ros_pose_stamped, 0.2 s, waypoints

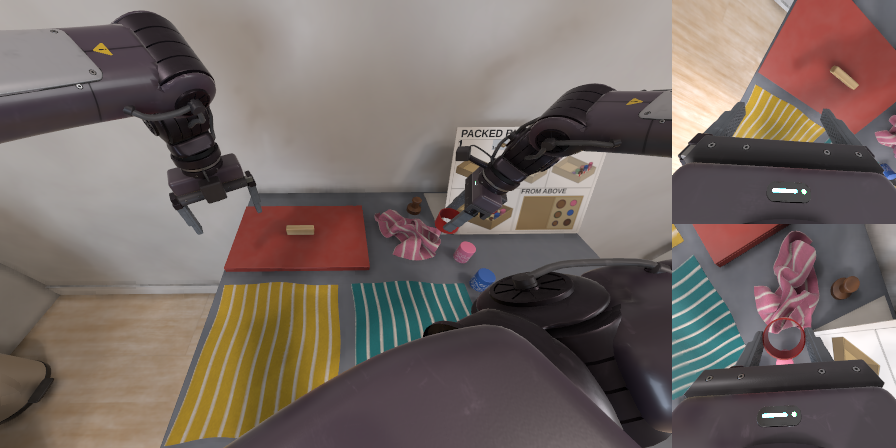R 311 -479 132, 25 19 -95, 62 -79 0, 57. L 512 -10 198, 0 0 -100, 0 -100 0, 110. Base. Head -30 48. Camera 122 -42 535, 58 -33 -75, -50 -87 0
right_pose: {position: {x: 0.3111, y: -0.4791, z: 0.1318}, orientation: {x: -0.933, y: -0.323, z: -0.150, w: 0.051}}
right_gripper: {position: 0.0571}
left_pose: {position: {x: 0.5118, y: -0.0097, z: 0.1982}, orientation: {x: -1.000, y: 0.000, z: 0.000, w: 0.001}}
left_gripper: {position: 0.1100}
base: {forward: 0.0000, left: 0.0000, turn_left: 0.000}
head: {pan: -0.522, tilt: 0.839}

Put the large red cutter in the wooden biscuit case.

right_pose: {position: {x: 0.2836, y: -0.4879, z: 0.1324}, orientation: {x: -0.906, y: -0.393, z: -0.144, w: 0.060}}
right_gripper: {position: 0.0545}
base: {forward: -0.0001, left: 0.0000, turn_left: 0.000}
head: {pan: -0.520, tilt: 0.838}
